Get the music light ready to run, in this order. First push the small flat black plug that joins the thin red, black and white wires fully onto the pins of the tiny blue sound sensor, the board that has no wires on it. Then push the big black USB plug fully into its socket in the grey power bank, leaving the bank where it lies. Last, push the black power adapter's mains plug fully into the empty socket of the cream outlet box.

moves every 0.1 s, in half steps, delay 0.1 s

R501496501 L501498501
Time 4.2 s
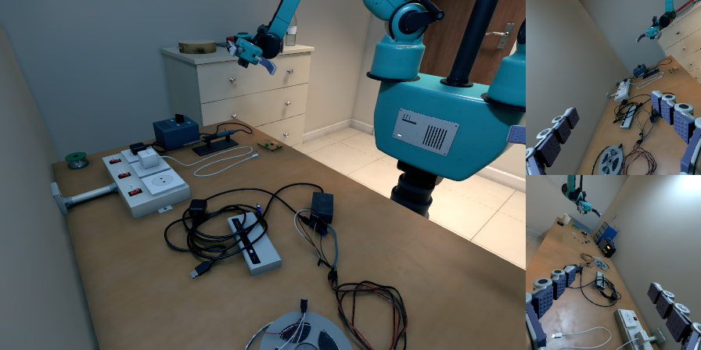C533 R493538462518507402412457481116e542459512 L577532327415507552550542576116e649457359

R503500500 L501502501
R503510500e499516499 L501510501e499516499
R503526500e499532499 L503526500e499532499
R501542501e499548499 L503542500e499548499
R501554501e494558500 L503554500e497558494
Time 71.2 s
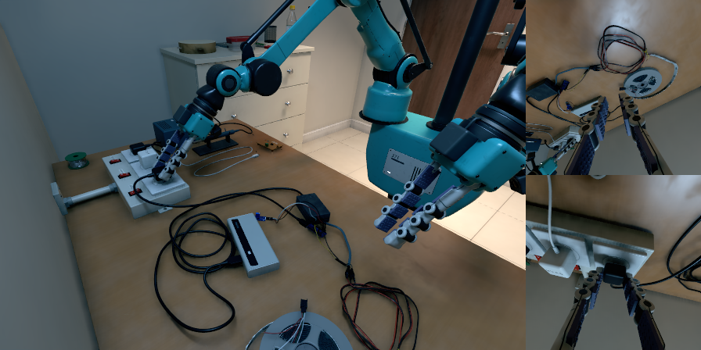C533 R440588396442574465557506418035e553490463 L547569324450587497506500400022e640469396

R499542501
hold
hold
R496502501500500500500
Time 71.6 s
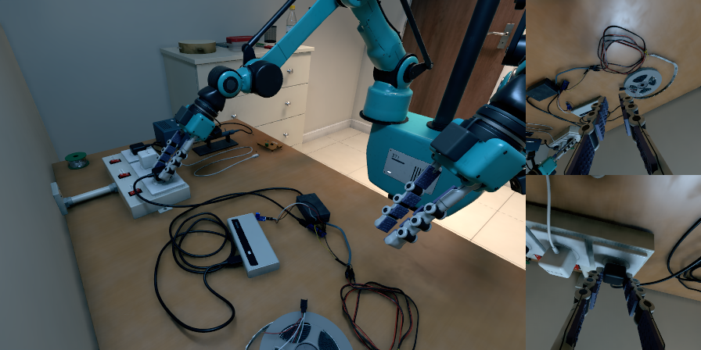C533 R440588396441572464557506418035e553491463 L547569324450587497506500400022e640469396

hold
hold
hold
L503496503
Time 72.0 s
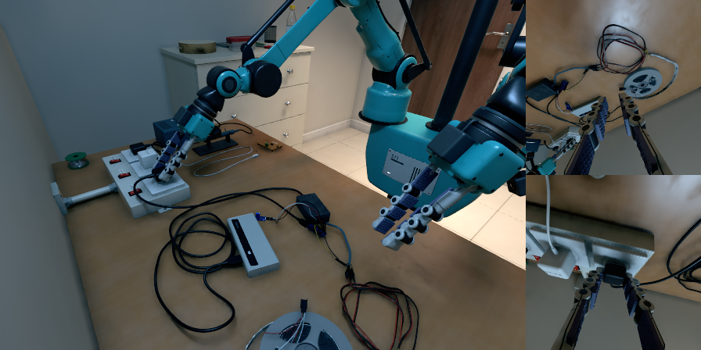C533 R439589396442573464558506419035e554490463 L546570324450587497506500400022e640469397

R499498501
R497498500500502500500
R496496501500504494500
R496498501
R496502501
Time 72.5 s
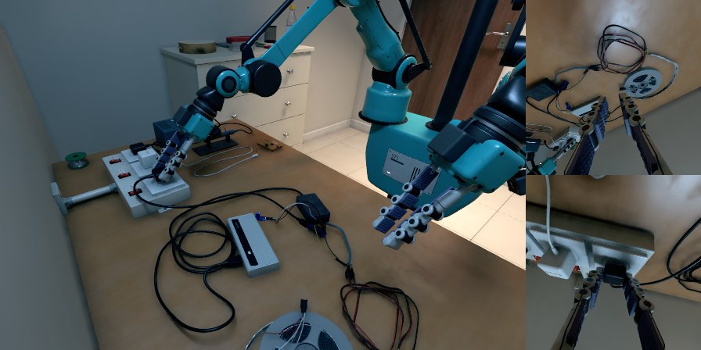C533 R439588396444575465557505418035e553490463 L546570324450587497506500400022e640469397

R499506501500502500500
R497510500
R497512500501502499500
R497514500
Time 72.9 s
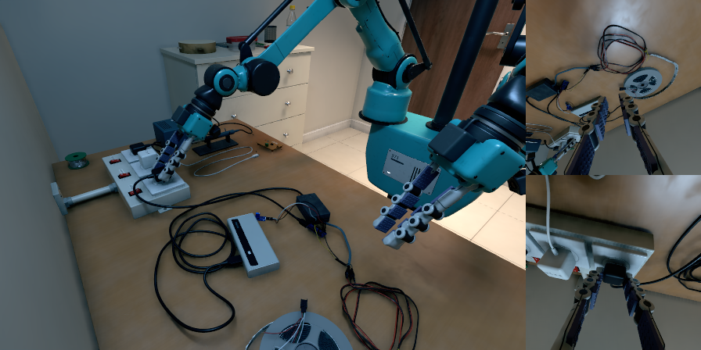C533 R439589396444575465557504418035e553490463 L547569324450587497506500400022e640469397

R499514501
R499514501
hold
hold
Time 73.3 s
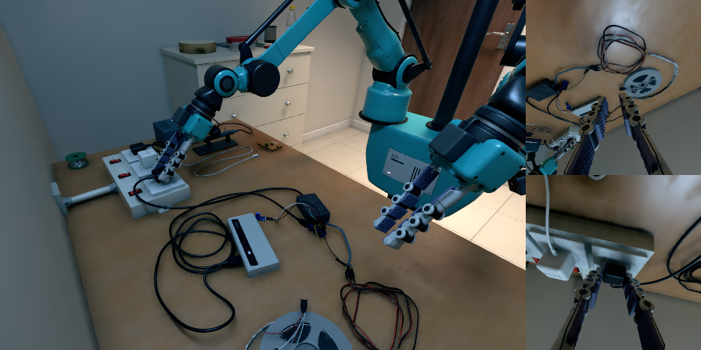C533 R439589396444575465557505418035e553491463 L547570324450587497506500400022e640469396

R496514501502502496500
R496516501503502494500
R496518501
R497520500
R499522501502502496500
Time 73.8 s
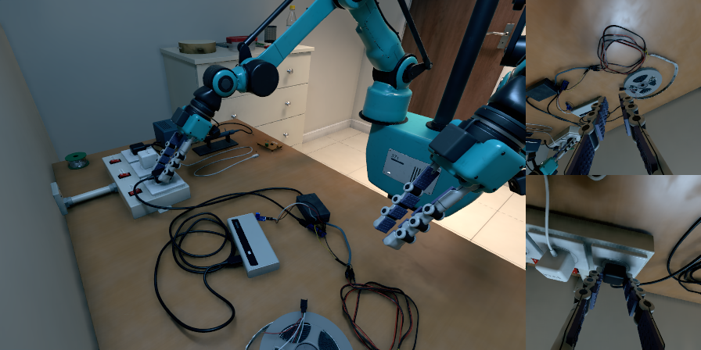C533 R439590396445576466557504418035e552491463 L547570324450587497506500400022e640469396

R499520501
R499522501
R499524501504502496500
hold
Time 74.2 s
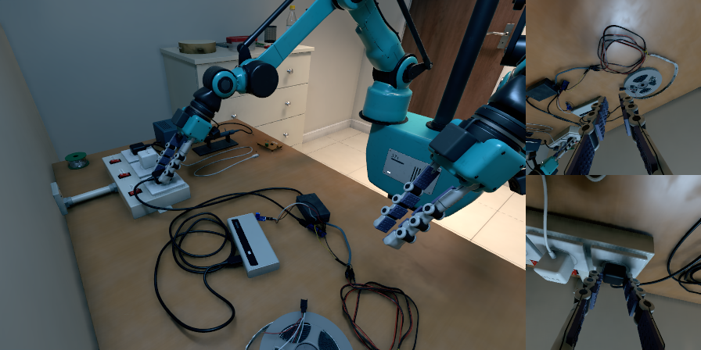C533 R439590396445576465557504418035e552492463 L547569324450587497506500400022e640469396

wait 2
R499518501503502497500
R499512501501502499500
R499504501500502500500
R499500501
R499498501
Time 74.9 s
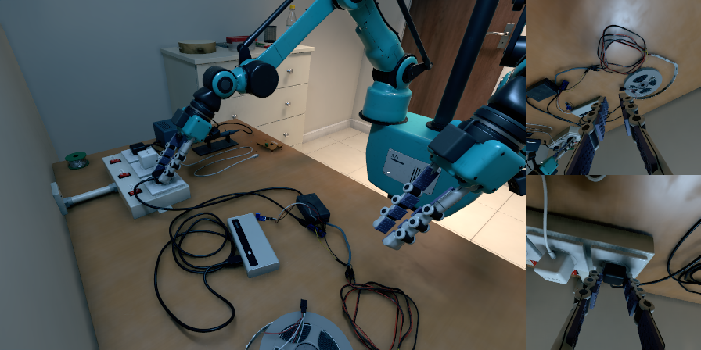C533 R439590396445576465557504418035e552491463 L547570324450587497506500400022e640469396

R499498501499502501519
hold
hold
R499496501501500501500
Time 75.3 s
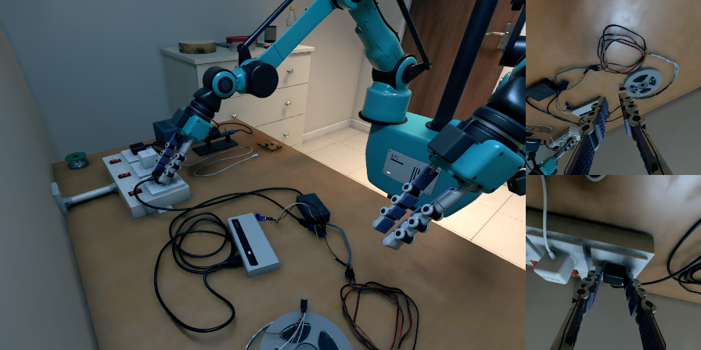C533 R439591396445576465557504418054e552491463 L546570324450587497506500400022e640469397

R503492503
R508472506
R517450509500500500476 L498498504500500500490
R529432514 L485500519
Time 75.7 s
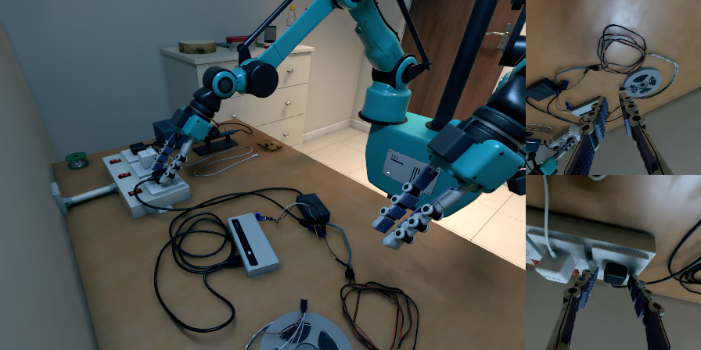C533 R439588396445576466557504418054e554489464 L546570324450587497506500400022e640468397

R543426518 L468504539
R570430523500500497500 L444508564
R594440526503496494485 L429512580
R604460519508484482500 L420514591
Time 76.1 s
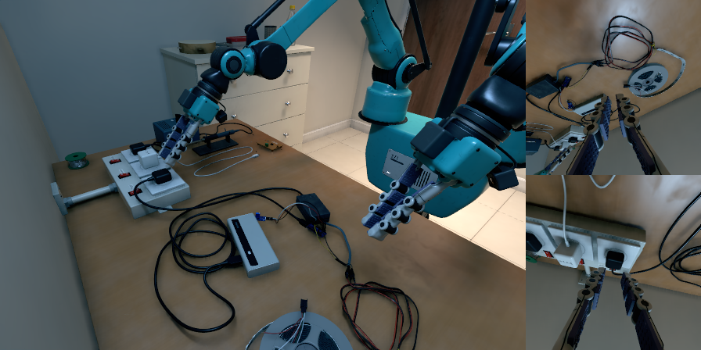C533 R450576400446577466557504418019e564479469 L538571333450587497506500400012e637469399

R599482508513472467500 L417514593
R581500497516462456500 L416514595
R567510491517454450500 L414516593
R559512487511450450500 L417520593500504494500
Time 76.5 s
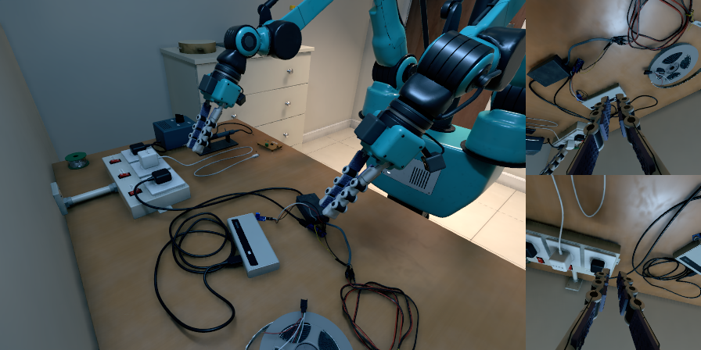C533 R463574401466587465569498428015e567476471 L526574346451587496507499400012e631470402

R555512486507446451500 L419524592501506486500
R553512487501444453500 L422530589500512473500
R552512488497444455500 L426536583499516460500
R550512487492442456500 L437542570498520450500
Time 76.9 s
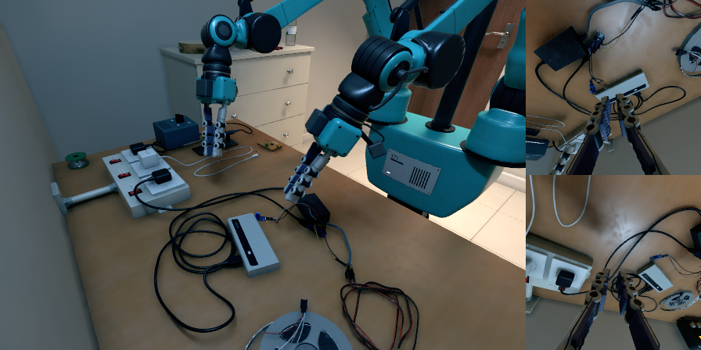C533 R472577399502593464585479452015e558483468 L512579362460591498502499400012e620476404

R549510488488442457500 L449544560499522445500
R549510488485442460500 L461550549498522448500
R549510488482444462500 L470554538500518455500
R545516487483456469500 L480556526499512469500
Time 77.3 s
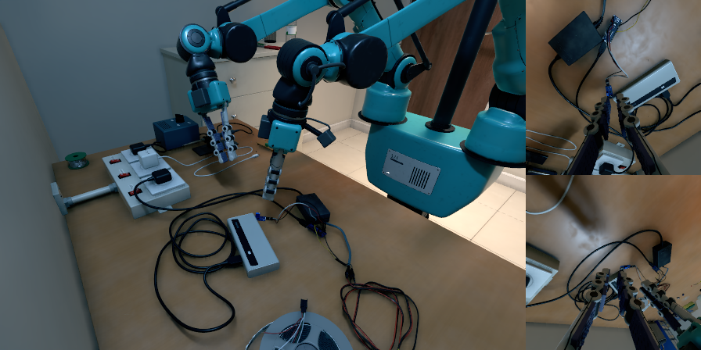C533 R480579396536586464588456483015e548495465 L502587372490599500489499401012e602491404

R539520486488468478500 L491552514
R527516491494482487500 L500534506
hold
R507500499
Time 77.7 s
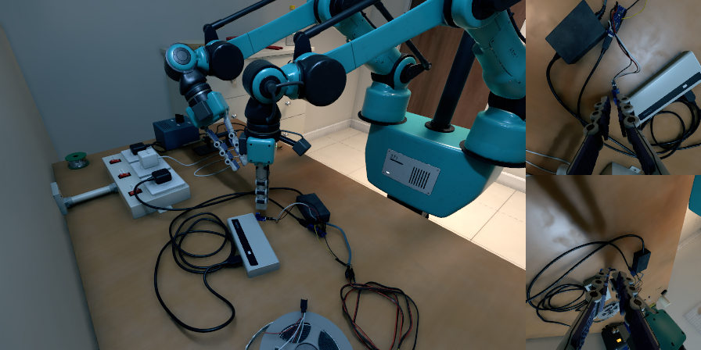C533 R486582395552579467583445502015e544502462 L500596375500600500485500401012e596498404

hold
hold
hold
hold
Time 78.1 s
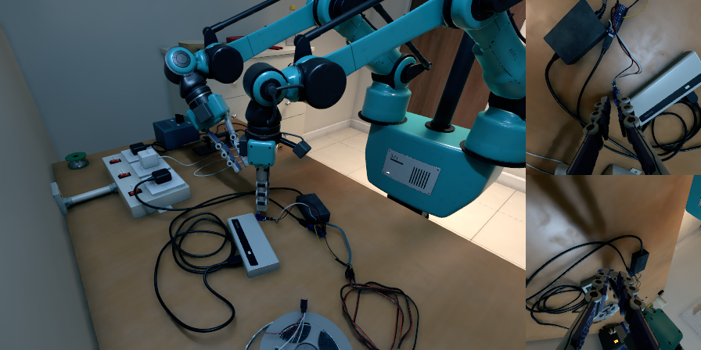C533 R486582395553578467583444502015e544503462 L500596375500600500486500401012e596498404

hold
R501498499
R503498497
hold
R503496497
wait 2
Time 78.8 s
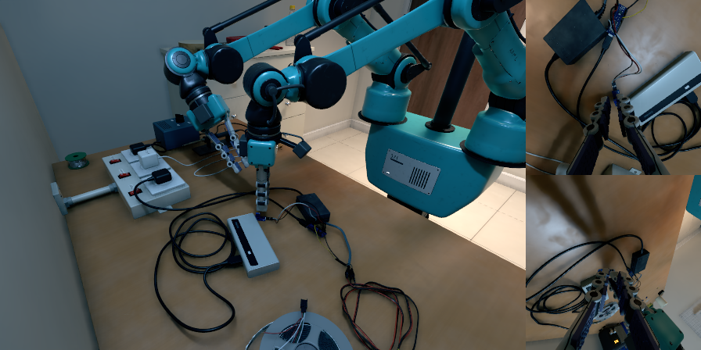C533 R486582394553578467583444502015e544503462 L500596375500600500486500401012e596498404

L501514499
L501530499
L500536500
L500530500
hold
